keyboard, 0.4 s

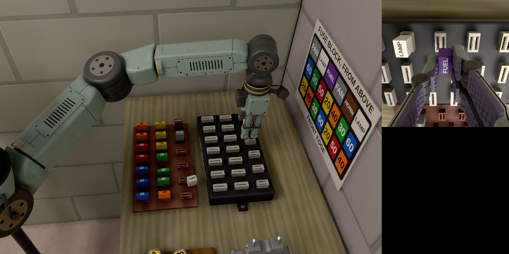R 164 718 671, -1 100 -1, 10 -1 -99, 16. Base. Camera 823, 0 73 69, 100 -1 0

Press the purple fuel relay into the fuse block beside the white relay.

> d7 f2 w6 x8
